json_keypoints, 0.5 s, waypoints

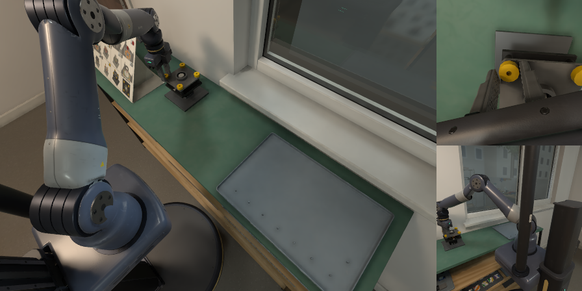R 518 370 123, 0 0 -100, 93 37 0, 30. Base. Camera 208 -304 691, 32 40 -86, 70 -71 -7
{"arm": {"points": [517.3, 370.4, 242.5, 494.5, 360.8, 122.5, 540.7, 379.1, 122.5]}, "base": [0.0, 0.0, 0.000]}

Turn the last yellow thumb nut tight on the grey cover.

{"arm": {"points": [519.6, 373.6, 242.6, 519.2, 348.5, 122.6, 520.5, 398.2, 122.5]}, "base": [0.0, -0.1, 0.000]}
